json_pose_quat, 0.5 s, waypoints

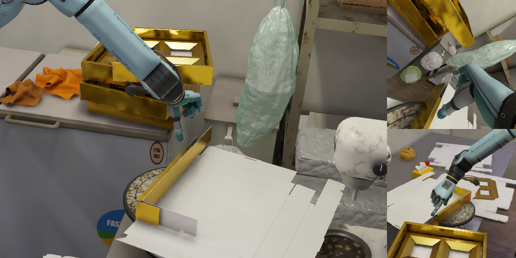R 877 155 255, 29 6 -96, 11 99 10, 72, tips 15 -12 123, 15 105 124, 6 44 75, -10 40 66, -21 39 60. Camera 1084 -1403 1136, -10 86 -49, 98 16 7
{"arm": {"position": [0.877, 0.155, 0.255], "rotation": [0.142, 0.061, 0.987, 0.042], "gripper": 0.072, "thumb": [0.015, -0.012, 0.123], "index": [0.015, 0.105, 0.124], "middle": [0.006, 0.044, 0.075], "ring": [-0.010, 0.040, 0.066], "little": [-0.021, 0.039, 0.060]}}

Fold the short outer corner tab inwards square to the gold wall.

{"arm": {"position": [0.904, 0.151, 0.235], "rotation": [0.130, -0.103, 0.986, 0.015], "index": [0.016, 0.106, 0.124]}}
